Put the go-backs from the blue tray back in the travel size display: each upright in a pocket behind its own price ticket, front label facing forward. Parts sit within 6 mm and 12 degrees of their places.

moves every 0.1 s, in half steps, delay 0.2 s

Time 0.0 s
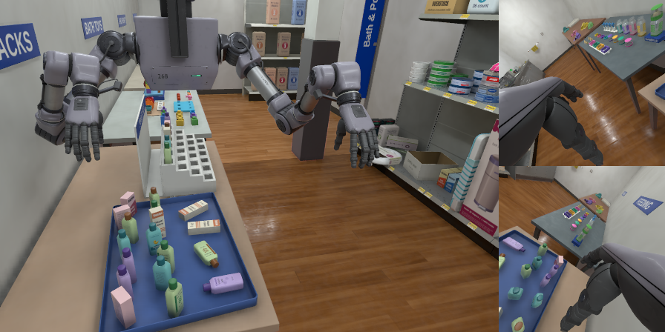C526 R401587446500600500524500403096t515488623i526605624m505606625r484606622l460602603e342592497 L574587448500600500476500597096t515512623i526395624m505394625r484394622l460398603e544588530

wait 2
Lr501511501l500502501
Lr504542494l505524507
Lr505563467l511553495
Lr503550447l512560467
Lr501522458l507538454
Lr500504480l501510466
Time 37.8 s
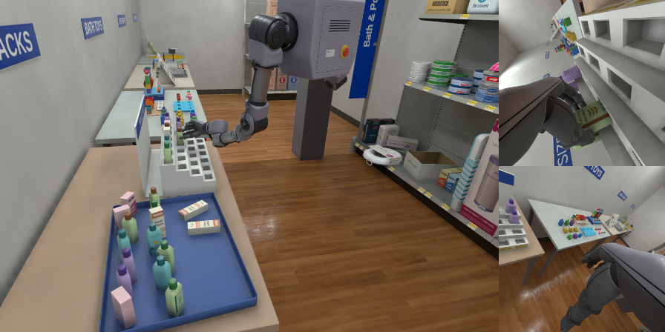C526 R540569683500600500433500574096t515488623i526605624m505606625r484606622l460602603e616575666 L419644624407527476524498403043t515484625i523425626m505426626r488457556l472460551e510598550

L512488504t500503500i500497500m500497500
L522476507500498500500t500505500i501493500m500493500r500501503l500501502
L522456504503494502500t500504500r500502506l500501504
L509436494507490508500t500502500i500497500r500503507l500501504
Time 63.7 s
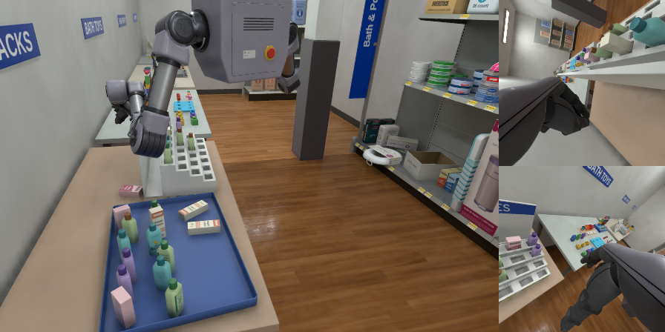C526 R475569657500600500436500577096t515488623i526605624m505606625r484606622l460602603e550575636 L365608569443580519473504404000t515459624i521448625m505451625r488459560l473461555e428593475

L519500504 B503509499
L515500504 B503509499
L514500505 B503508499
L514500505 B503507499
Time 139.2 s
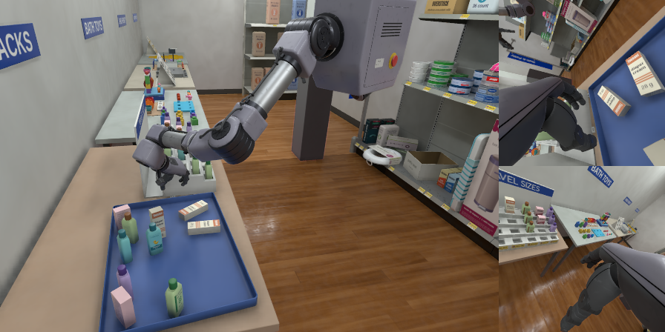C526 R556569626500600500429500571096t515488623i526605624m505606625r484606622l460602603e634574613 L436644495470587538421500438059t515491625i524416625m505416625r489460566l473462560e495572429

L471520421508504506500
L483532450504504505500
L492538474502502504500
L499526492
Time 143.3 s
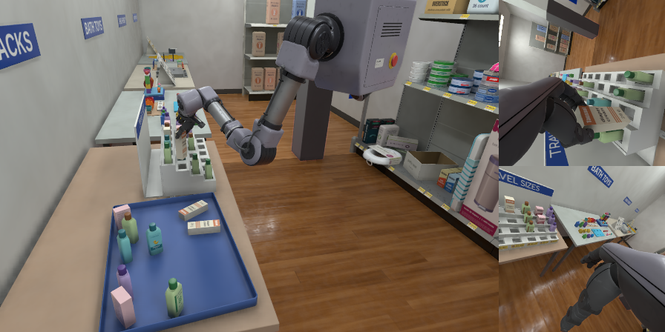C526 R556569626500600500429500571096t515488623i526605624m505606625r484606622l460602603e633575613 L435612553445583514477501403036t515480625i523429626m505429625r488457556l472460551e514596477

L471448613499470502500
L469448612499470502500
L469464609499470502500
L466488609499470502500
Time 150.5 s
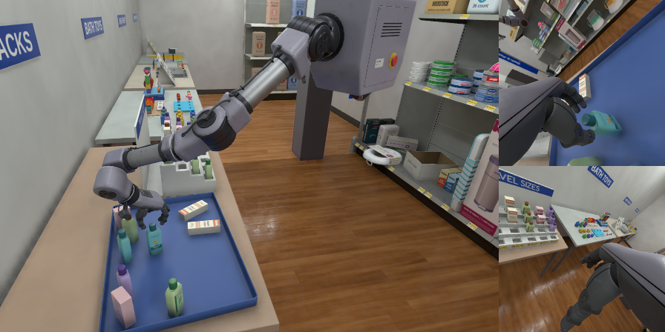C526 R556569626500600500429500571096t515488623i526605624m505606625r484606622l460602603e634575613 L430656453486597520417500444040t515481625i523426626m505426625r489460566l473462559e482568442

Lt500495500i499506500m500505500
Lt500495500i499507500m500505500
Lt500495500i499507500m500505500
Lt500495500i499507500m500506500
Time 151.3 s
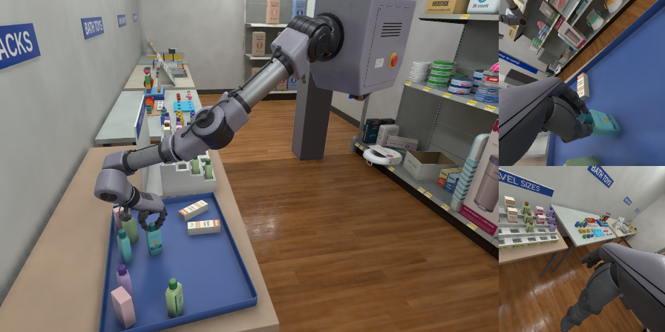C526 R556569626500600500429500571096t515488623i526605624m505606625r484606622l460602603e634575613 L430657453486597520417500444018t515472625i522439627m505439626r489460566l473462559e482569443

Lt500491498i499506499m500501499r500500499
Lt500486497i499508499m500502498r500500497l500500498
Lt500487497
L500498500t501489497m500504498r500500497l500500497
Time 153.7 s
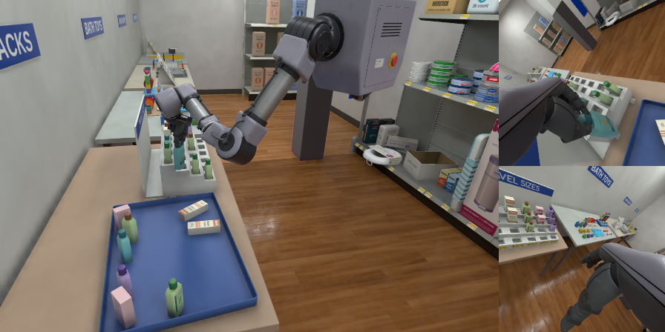C526 R556569626500600500429500571096t515488623i526605624m505606625r484606622l460602603e633575613 L437615535480598507481503402014t514471625i521441626m505442625r488458556l472460551e498587457

L512478624502466501500
L511486623500466500500
L510518614500470500500
L508554596500476500500
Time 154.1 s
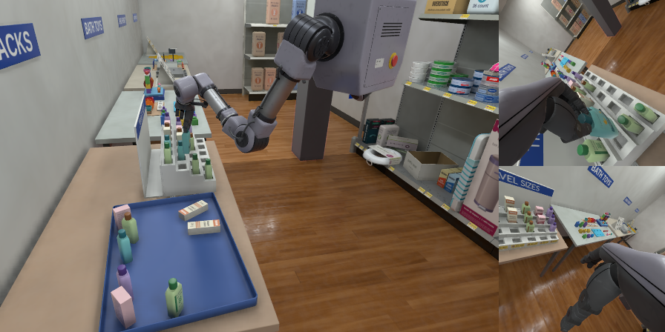C526 R556569626500600500429500571096t515488623i526605624m505606625r484606622l460602603e633575613 L440609566480598502511504401014t514471625i521441626m505442625r488458556l472460551e512590502

L507582558499484502500
L502594524
L500586503
L498568496502500501500
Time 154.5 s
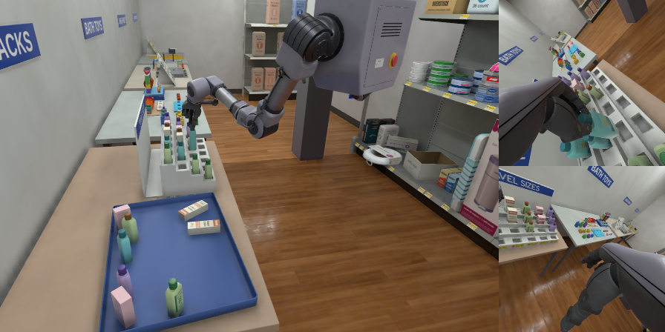C526 R556569626500600500429500571096t515488623i526605624m505606625r484606622l460602603e633575613 L442619583481598498526504404014t514471625i521441626m505442625r488458556l472460551e518587513

L498538496
L501514496
hold
hold
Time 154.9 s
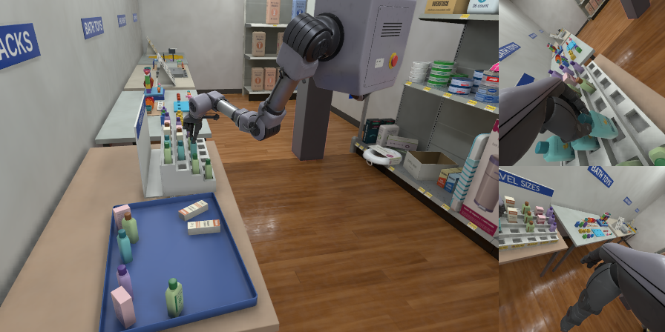C526 R556569626500600500429500571096t515488623i526605624m505606625r484606622l460602603e634575613 L442632584480598499527504404014t514471625i521441626m505442625r488458556l472460551e518588512

L497502500497498500500
L496506502494496498500
L499514502497496498500
L500524500
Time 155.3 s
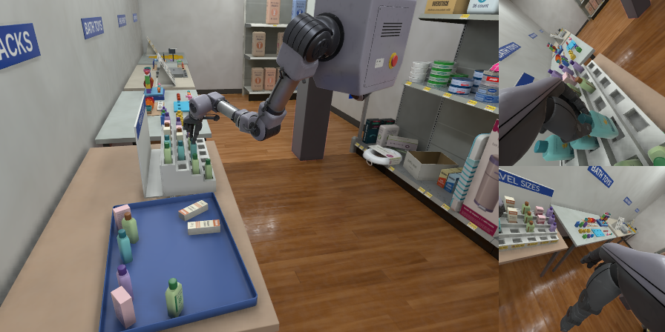C526 R556569626500600500429500571096t515488623i526605624m505606625r484606622l460602603e634575613 L442633584480598498527503404014t514471625i521441626m505442625r488458556l472460551e519588512

L501536498
L500538500
L500524500
hold
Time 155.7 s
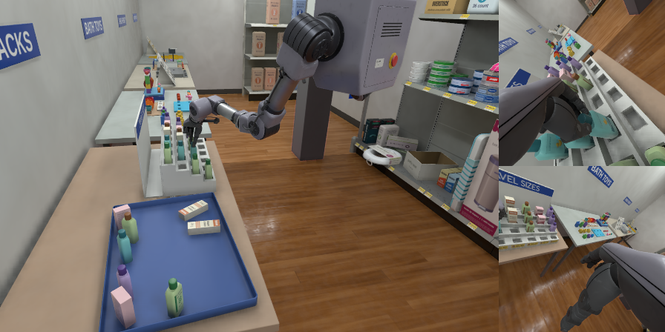C526 R556569626500600500429500571096t515488623i526605624m505606625r484606622l460602603e634575613 L441638584481598496529502404014t514471625i521441626m505442625r488458556l472460551e518588512

hold
hold
L500502500t502489497i499507498m500504499
L500506500t501496499i500502499m500501499
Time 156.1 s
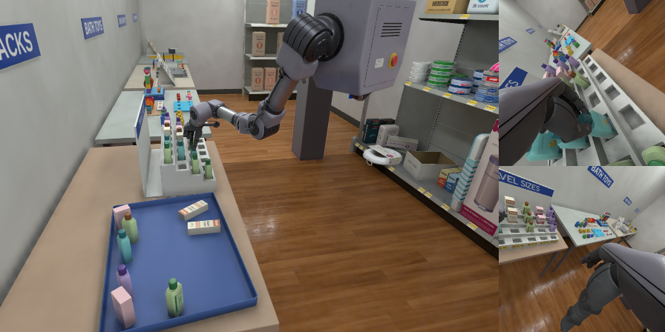C526 R556569626500600500429500571096t515488623i526605624m505606625r484606622l460602603e634575613 L441641584481598496529502404014t514471625i521441626m505442625r488458556l472460551e518588512

L500506500t500501500i500499500m500499500
L500504500
Lt500501500i500499500m500499500
L500498500t500501500m500499500
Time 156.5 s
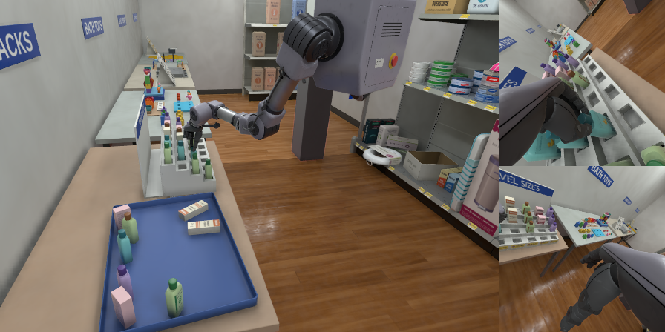C526 R556569626500600500429500571096t515488623i526605624m505606625r484606622l460602603e634575613 L441642584481598496529502404017t515472625i522440626m505440625r488458556l472460551e518588512

L500484500t500503500i500497500m500497500
L501468496t500506500i501492500m500493500r500501503l500501502
L499460474t500508500i501489499m500490500r500501505l500501504
L498462449500500497500t500507500i501490499m500490500r500502506l500501505
L498482416t501503499r500501506l500501505
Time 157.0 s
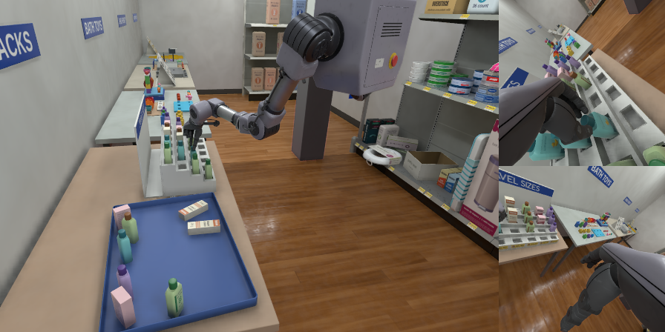C526 R556569626500600500429500571096t515488623i526605624m505606625r484606622l460602603e634575613 L441639584481598496529502404024t514475625i522436626m505437625r488458557l472461552e518588512

L496502392500500497500t501500500l500501504
L498514376501498496500r500500503
L494516374t500499500
L494516374500500497500
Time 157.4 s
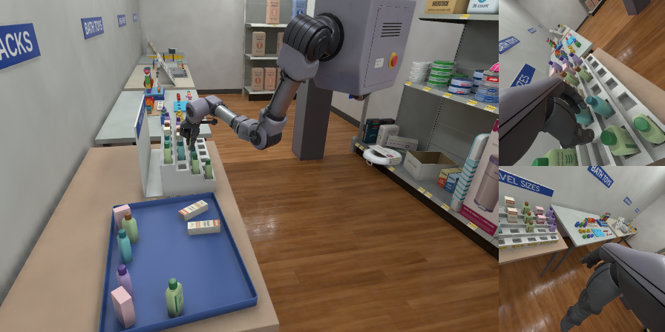C526 R556569626500600500429500571096t515488623i526605624m505606625r484606622l460602603e634574613 L441635563483598496529502404039t515481624i523426625m505427625r489460565l473462559e519596492

L490514373500500497500
L484514374501500496500
L482514377501498496500
L476514378
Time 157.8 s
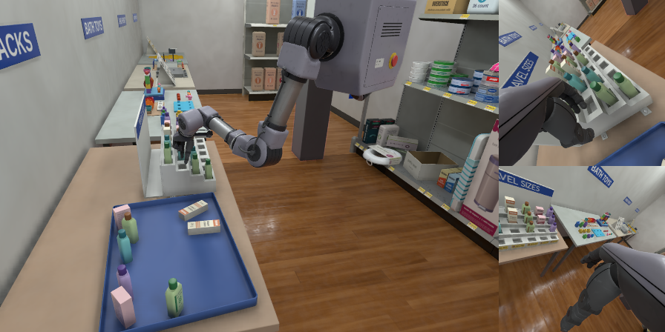C526 R556569626500600500429500571096t515488623i526605624m505606625r484606622l460602603e634574613 L440638539484599496530501405038t515480624i523426625m505427625r489460566l473462559e517597469

L472514380500500497500
L465514379501500496500
L463512383
L458512379500500497500
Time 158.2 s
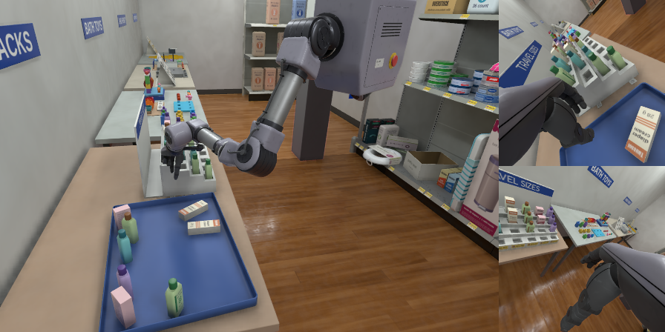C526 R556569626500600500429500571096t515488623i526605624m505606625r484606622l460602603e634574613 L435641511487599496530501405038t515480624i523426625m505427625r489460566l473462559e509586439

L457512381500498497500
L454512381500498497500
L453514385
L452512387502500497500
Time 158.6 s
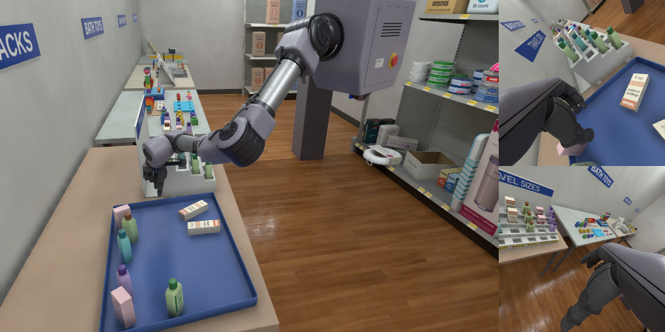C526 R556569626500600500429500571096t515488623i526605624m505606625r484606622l460602603e634574613 L424644481489599497531500405038t515480624i523426625m505427625r489460566l473462559e498563418

L454510388
L456510395500500497500
L463512412
L476518442
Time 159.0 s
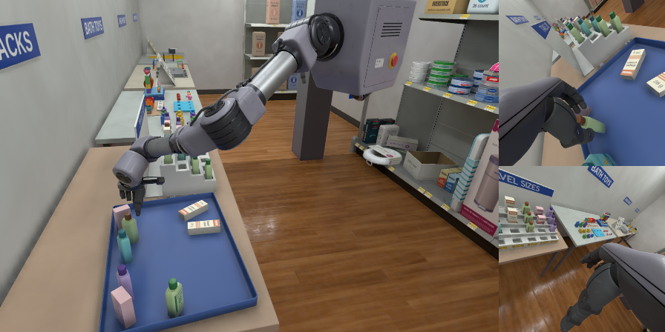C526 R556569626500600500429500571096t515488623i526605624m505606625r484606622l460602603e634575613 L415646459490600498531501405038t515480624i523426625m505427625r489460566l473462559e492557418

L485522464498498499500
L495516484
L498504496500500500500
hold
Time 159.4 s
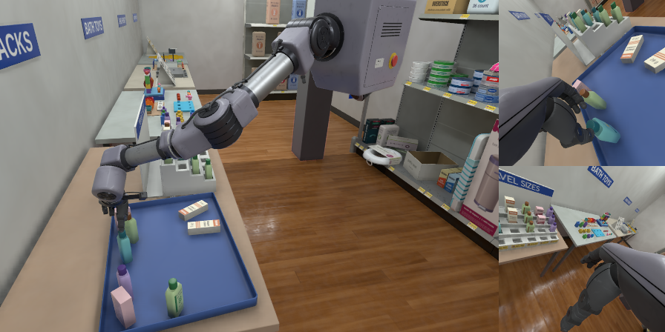C526 R556569626500600500429500571096t515488623i526605624m505606625r484606622l460602603e634575613 L409650445492600497532500405038t515480624i523426625m505427625r489460566l473462559e487560425

hold
L503516500498500499500t500499500i500501500m500501500
L501530498t500495500i500504500m500505500
L500532500i500504500
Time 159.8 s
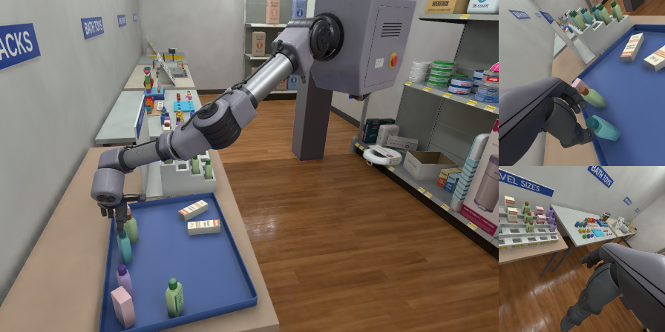C526 R556569626500600500429500571096t515488623i526605624m505606625r484606622l460602603e634575613 L409650444492600498532500405038t515480624i523426625m505427625r489460566l473462559e487561426

L499524502t500496500i500504500m500505500
L500514500t500496500i500504500m500505500
Lt500496500i500504500m500505500
Lt500496500i500504500m500505500
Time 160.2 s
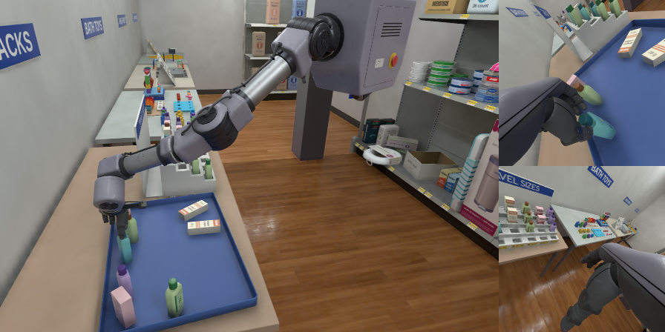C526 R556569626500600500429500571096t515488623i526605624m505606625r484606622l460602603e634575613 L409656444492600497532500405029t515475624i523430625m505432625r489460566l473462559e485565433

Lt500496500i500504500m500505500
Lt500496500i500505500m500505500
Lt500496500i500505500m500505500
Lt500501500i500505500m500500499
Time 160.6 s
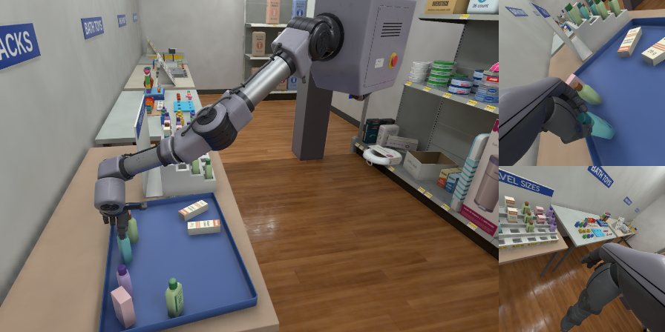C526 R556569626500600500429500571096t515488623i526605624m505606625r484606622l460602603e634575613 L409657444492600497532500405019t515471624i522435625m505438625r489460566l473462559e484565434

Li500505500m500499499
Lt500497499i500501500m500502499
L498496499t500491498i500501499m500505499r500500499
L495474494499498502500t501490498i500501499r500500497l500500498
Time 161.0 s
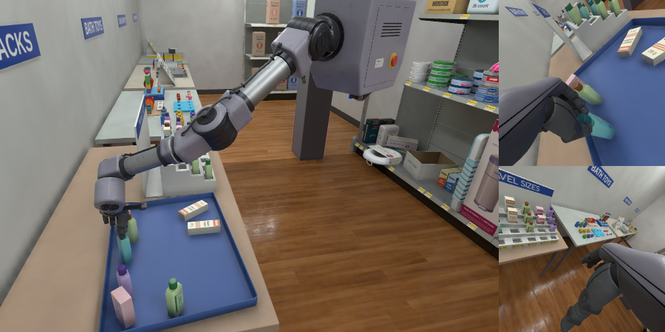C526 R556569626500600500429500571096t515488623i526605624m505606625r484606622l460602603e634575613 L409657444492600497532500405017t515472625i522440626m505439625r489460566l473462559e484565434

L493450492t501490498i500503499
L503430510504500495500i500504499m500506498r500500497l500500497
L520424540510502490500t501490497i500505498r500500497
L541444573513506480500t501489497m500507497l500500498
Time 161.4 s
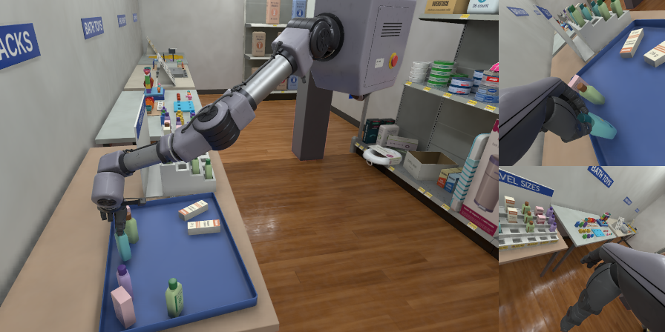C526 R556569626500600500429500571096t515488623i526605624m505606625r484606622l460602603e634575613 L408649443492600496533499406015t515469624i522440625m505439626r489460563l473462557e487558423

L558468596517508470500t501488497m500507497r500500497l500500498
L564484605517508468500i500505499l500500498
L565488606515508466500m500507497r500499497l500499498
L566484609514510468500l500499498
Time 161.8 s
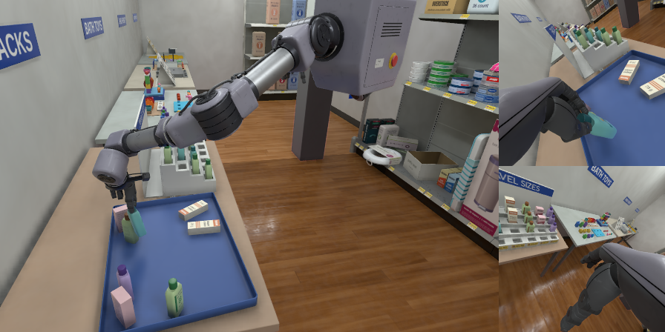C526 R556569626500600500429500571096t515488623i526605624m505606625r484606622l460602603e634575613 L417639458506600505529503404014t515469624i522440625m505440626r489460560l473462555e487552418

L567482607511512468500
L564478605510514470500r500499499l500499498
L564470608508516473500
L562462604504520478500
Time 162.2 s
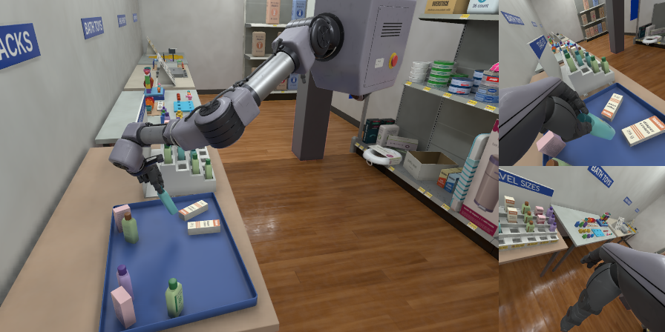C526 R556569626500600500429500571096t515488623i526605624m505606625r484606622l460602603e633575613 L435635485533593513522506403014t515469625i522440625m505440626r488459557l473461552e489562425

L562456604502522481500r500499499l500499499
L559452604502524487500
L558448606504528495500
L548450613504528508500
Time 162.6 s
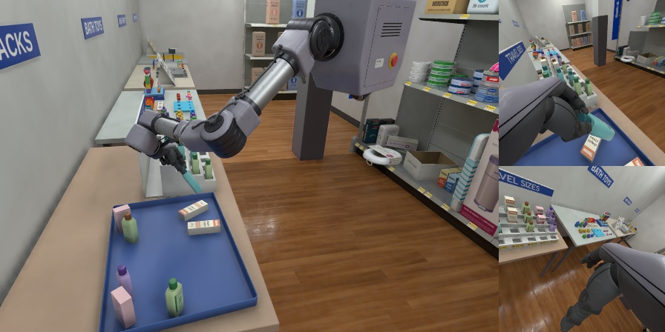C526 R556569626500600500429500571096t515488623i526605624m505606625r484606622l460602603e633575613 L449626507549587509508506400014t515469625i522440625m505440626r488457556l472460551e491573436

L533458620504524518500
L512474624506512525500
L494488625506502529500
L486498626504496531500
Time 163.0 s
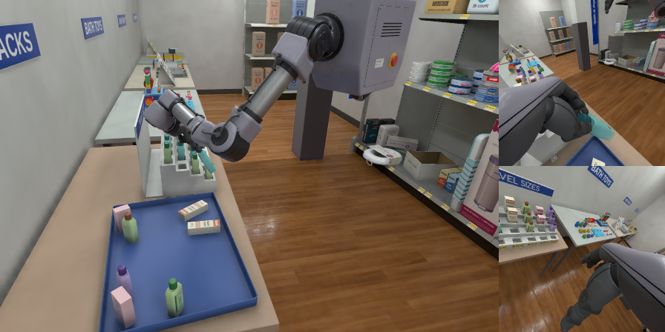C526 R556569626500600500429500571096t515488623i526605624m505606625r484606622l460602603e633575613 L458617529545589502490508401014t515469625i522440625m505440625r488457556l472460550e493582452

L484502628503492532500
L490504627500490533500
L496508629500490533500
L503528620497494530500
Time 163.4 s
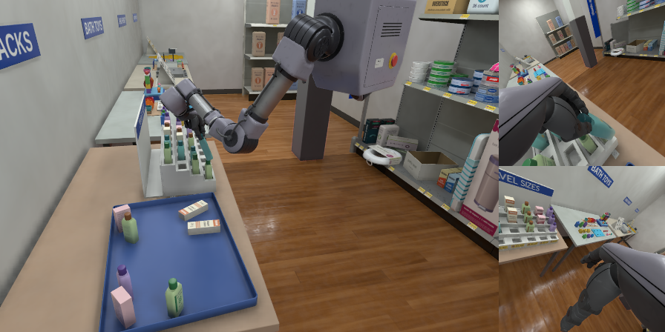C526 R556569626500600500429500571096t515488623i526605624m505606625r484606622l460602603e633575613 L455616557524597506489509401014t515469625i522440625m505440626r488457556l472460550e500590482

L511552603496496529500
L513576567496498522500
L509594532
L502586504499500504500
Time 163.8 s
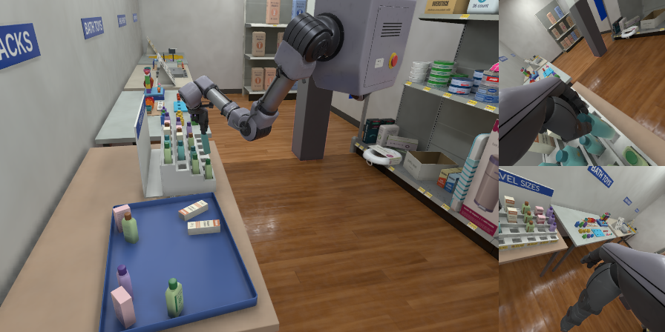C526 R556569626500600500429500571096t515488623i526605624m505606625r484606622l460602603e633575613 L455624585500600505493505400014t515469625i522440625m505440626r488457556l472460550e514587511

L501570496
L501540496m500508496
L500514497
hold
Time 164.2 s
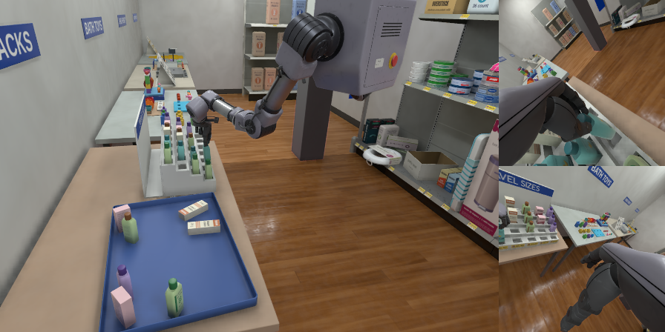C526 R556569626500600500429500571096t515488623i526605624m505606625r484606622l460602603e634575613 L456639587497600504492504400014t515469625i522440625m505440626r488457556l472460550e515587512

L500502497499500502500
hold
hold
L500502500498508503500
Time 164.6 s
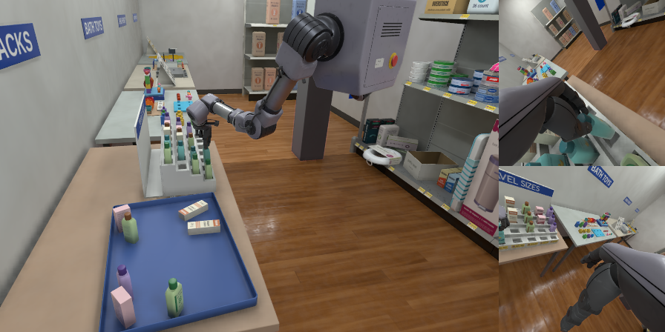C526 R556569626500600500429500571096t515488623i526605624m505606625r484606622l460602603e634575613 L456640587496600504493503400014t516469625i522441625m505440625r488457556l472460550e515587511

L502504501495514506500
L500512503495510506500
L500524500
L500534500
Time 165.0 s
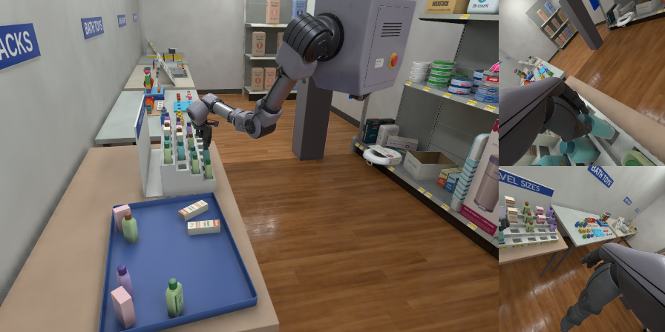C526 R556569626500600500429500571096t515488623i526605624m505606625r484606622l460602603e634575613 L456641587494600502487501401014t516469625i522441625m505440625r488457556l472460550e515587512

L500536500
L500522500
hold
Lt500488497
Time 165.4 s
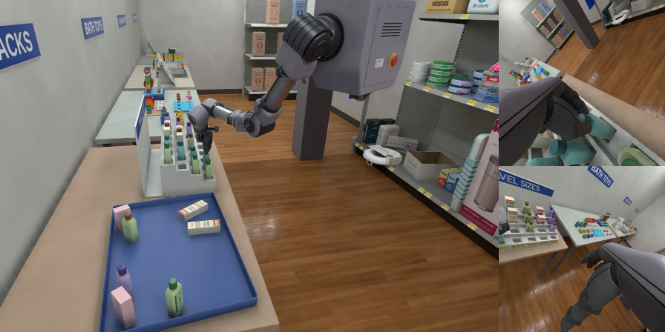C526 R556569626500600500429500571096t515488623i526605624m505606625r484606622l460602603e634575613 L456648587493600501486500401014t516469625i522441625m505440625r488457556l472460550e514586513

L500500500
L500502500t500491498i500503499m500506498
L500504500t500497499i500501499m500502499
L500504500t501500500i500499500m500499500
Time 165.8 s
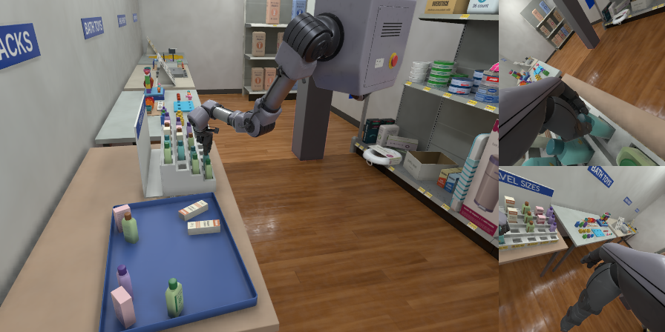C526 R556569626500600500429500571096t515488623i526605624m505606625r484606622l460602603e634575613 L456649587493600501486500401014t515469625i522441625m505440625r488457556l472460550e514586513

L500504500
L499504502t500501500i500499500m500499500
Li500499500m500499500
L500498500t500503500i500497500m500497500
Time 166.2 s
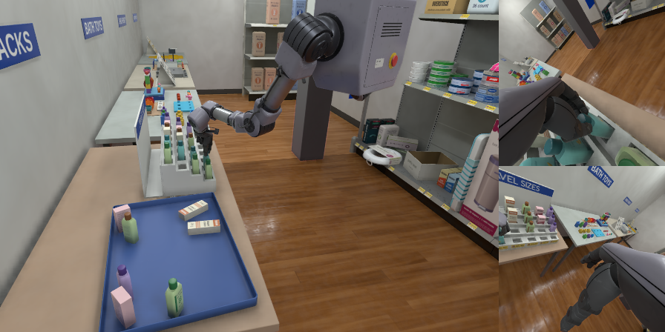C526 R556569626500600500429500571096t515488623i526605624m505606625r484606622l460602603e634575613 L456650587493600501486500401017t516471625i522439625m505439625r488457556l472460550e514586513

L501484498t500506499i501492500m500493499r500501503l500501503
L501464498t500508500i501490500m500491500r500501505l500501504
L498442493500498500500i501491500m500491500r500501505l500501504
L497430480500492500500r500501505l500501505
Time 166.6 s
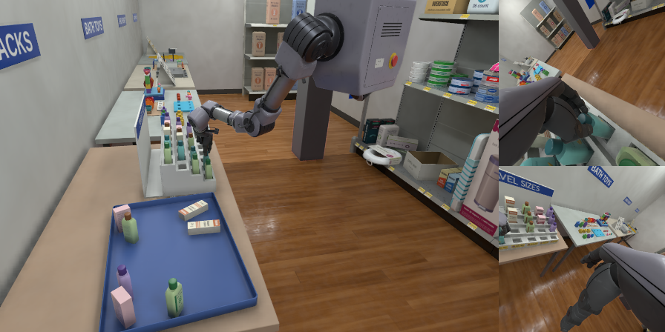C526 R556569626500600500429500571096t515488623i526605624m505606625r484606622l460602603e634575613 L456649587492600501486500401023t516474625i522436625m505435625r488457556l472460551e514586513

L491436446500476500500r500501505l500501504
L484450411499460502500i500499500r500501504l500501504
L480480386499450502500
L478504379499446502500
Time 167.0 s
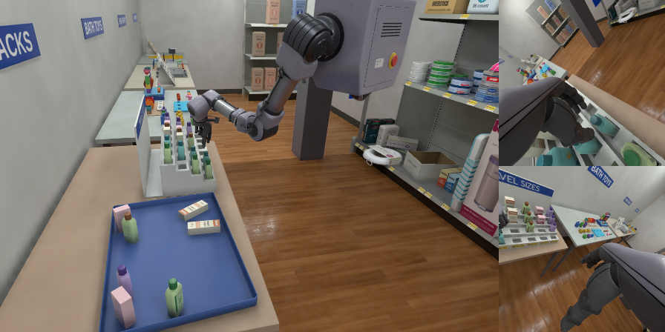C526 R556569626500600500429500571096t515488623i526605624m505606625r484606622l460602603e634575613 L454633579492600501498500400038t515480625i523427625m505426625r489459564l473462558e519592504

L477514373498444503500
L476514375498444503500
L478514376498444503500r500500501
L478514376498444503500
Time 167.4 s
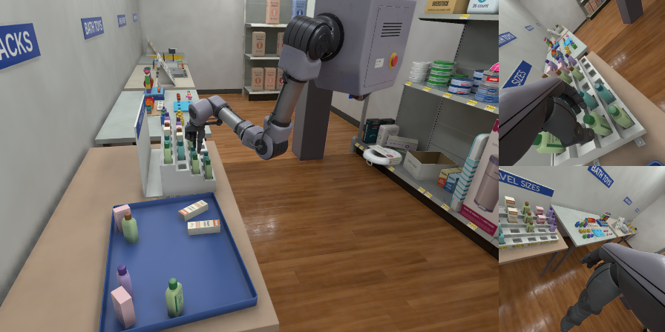C526 R556569626500600500429500571096t515488623i526605624m505606625r484606622l460602603e634574613 L450633555491600497534500406039t515480625i523427625m505426625r489460565l473462559e525598487

L478514376498444503500
L476514378496444502500
L476514375496442502500
L476512378496444502500
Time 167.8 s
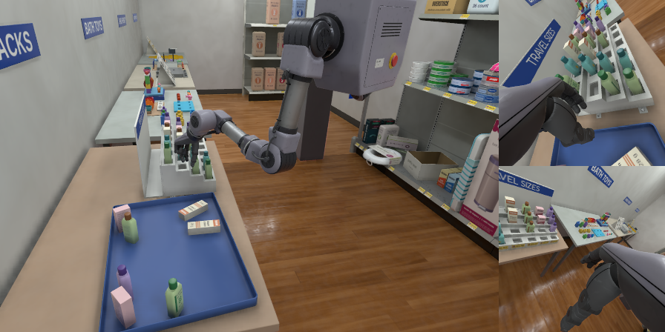C526 R556569626500600500429500571096t515488623i526605624m505606625r484606622l460602603e634574613 L444636524492599491574500432039t515480625i523426625m505426625r489460566l473462559e528599459

L476512378496446502500
L476514375496444502500
L478514376496442502500
L476514375494442501500
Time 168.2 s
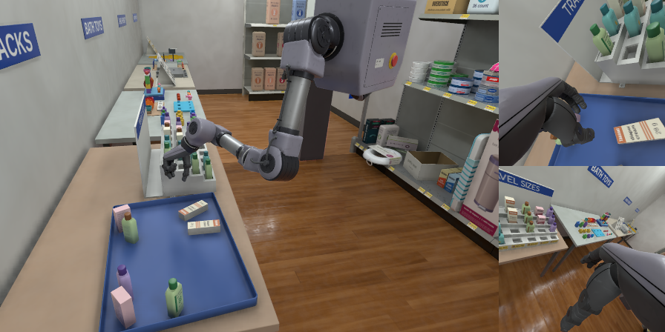C526 R556569626500600500429500571096t515488623i526605624m505606625r484606622l460602603e634574613 L440638500495599486593500464039t515480625i523426625m505426625r489460566l473462559e526594444

L474514374496444499500
L475512376496444499500
L476512378496444499500
L476512378496444499500
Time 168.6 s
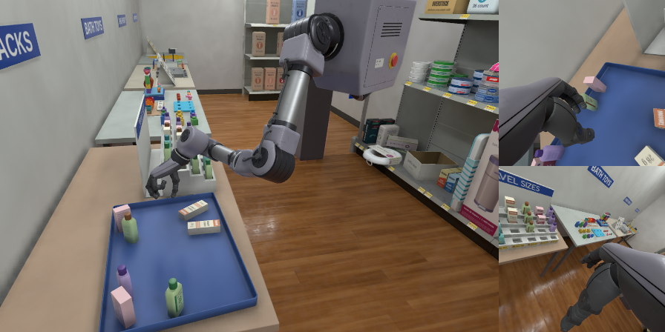C526 R556569626500600500429500571096t515488623i526605624m505606625r484606622l460602603e634574613 L435642473501599483600500506039t515480625i523426625m505426625r489460566l473462559e520584428

L476512372496442499500
L476512375496444499500
L476512375497444498500
L476512378497444498500
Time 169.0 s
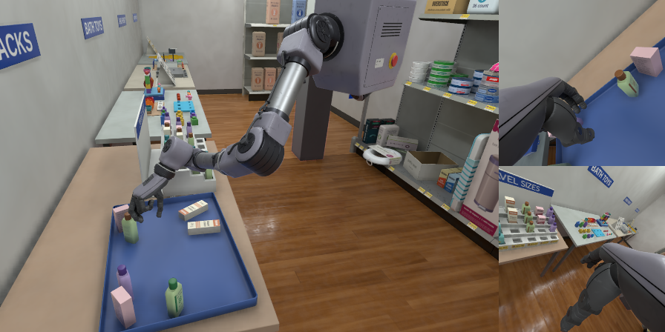C526 R556569626500600500429500571096t515488623i526605624m505606625r484606622l460602603e634575613 L429645442511598483586500552039t515480625i523426625m505426625r489460566l473462559e509571417

L478512386497448498500
L482512404497456498500
L485518426498468499500
L490522453498480499500
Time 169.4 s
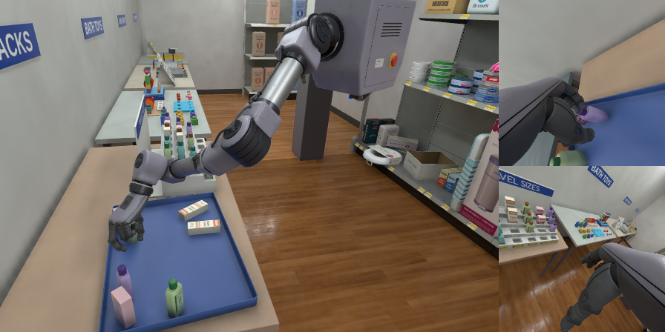C526 R556569626500600500429500571096t515488623i526605624m505606625r484606622l460602603e634575613 L424647416519597487558499581039t515480625i523426625m505426625r489460566l473462559e502567418

L498516479498490499500
hold
L500502500
hold
